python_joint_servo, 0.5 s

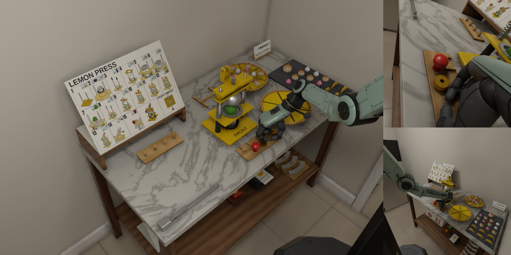R joints 77 22 45 39 -75 -92, 307 -411 6, -2 16 -99, 100 9 0, 2, tips 23 40 129, 25 69 131, 8 53 77, -14 50 69. Torso joints 822. Base. Camera 604 616 1116, 2 -70 -71, -100 -2 -1
arm.servo_j([1.345, 0.388, 0.789, 0.688, -1.303, -1.614])
arm.gripper.move(0.002)
arm.move_thumb(0.023, 0.040, 0.129)
arm.move_index(0.025, 0.069, 0.131)
arm.move_middle(0.008, 0.053, 0.077)
arm.move_ring(-0.014, 0.050, 0.069)
torso.move(0.822)
base.move(0.000, 0.000, 0.000)

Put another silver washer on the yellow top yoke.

arm.servo_j([1.345, 0.340, 0.961, 0.671, -1.399, -1.534])
arm.gripper.move(0.000)
arm.move_thumb(0.023, 0.046, 0.126)
arm.move_index(0.025, 0.064, 0.128)
arm.move_middle(0.008, 0.054, 0.076)
arm.move_ring(-0.014, 0.051, 0.068)
